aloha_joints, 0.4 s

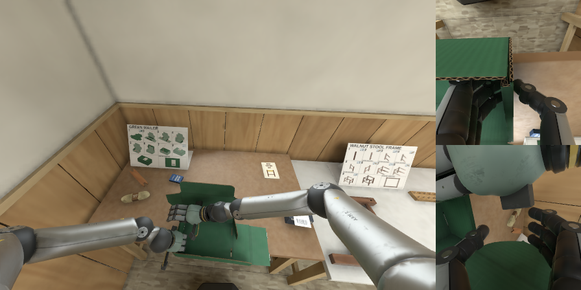R joints 57 17 -113 86 2 -1 52, 427 190 935, 10 86 -49, -1 50 87, 57, tips 0 -38 145, 23 37 147, 0 37 147, -23 37 147. L joints 39 50 -93 109 -35 -50 20, 362 191 826, 25 -5 -97, 21 98 0, 6, tips 0 14 143, 23 -13 145, 0 -10 146, -23 -7 147. Torso joints 928. Base. Head 0 43. Camera 138 2 1660, 73 0 -68, 0 -100 0
[0.679, 0.866, -1.631, 1.903, -0.604, -0.875, 0.343, 0.05, 0.000, 0.014, 0.143, 0.023, -0.013, 0.145, 0.000, -0.010, 0.146, -0.023, -0.007, 0.147, 0.989, 0.299, -1.967, 1.500, 0.032, -0.015, 0.907, 0.46, 0.000, -0.038, 0.145, 0.023, 0.037, 0.147, 0.000, 0.037, 0.147, -0.023, 0.037, 0.147, 0.928, 0.000, 0.000, 0.000, 0.002, 0.749]

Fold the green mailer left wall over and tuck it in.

[0.669, 0.841, -1.610, 1.894, -0.658, -0.919, 0.484, 0.09, 0.000, 0.018, 0.144, 0.023, -0.018, 0.146, 0.000, -0.014, 0.147, -0.023, -0.010, 0.146, 1.063, 0.448, -1.986, 1.688, -0.058, -0.113, 0.915, 0.74, 0.000, -0.058, 0.145, 0.023, 0.056, 0.147, 0.000, 0.056, 0.147, -0.023, 0.056, 0.147, 0.929, 0.000, 0.000, 0.000, 0.002, 0.749]
